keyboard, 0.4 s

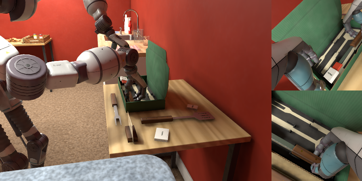R -30 457 1008, -40 91 9, 90 37 25, 22, tips 22 41 153, 30 83 154, 6 84 154. L -96 320 1276, 0 100 0, -96 0 28, 57, tips 22 -19 153, 30 -97 154, 5 -96 155. Base. Camera 502, 0 38 92, 100 1 0

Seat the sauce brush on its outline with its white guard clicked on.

R> f8 w3 k4 l2 x15 L> x1
